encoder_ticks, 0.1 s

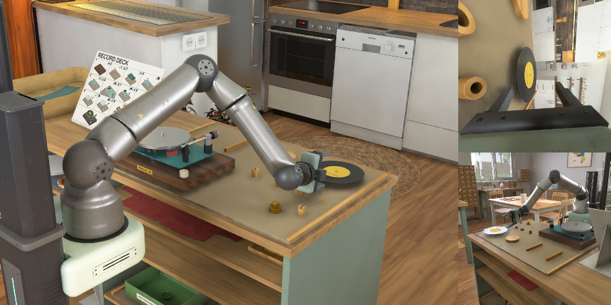R joints 0 61 -38 101 -33 -71 -48, 709 -226 72, 96 10 -26, 26 2 97, 86. Torso joints 508. Base. Camera -681 -1052 784, 70 60 -38, 66 -75 1
2053,2747,1614,3195,1674,1242,1499,86,508,0,0,2048

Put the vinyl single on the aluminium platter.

2055,2759,1620,3174,1681,1254,1501,86,508,0,0,2048
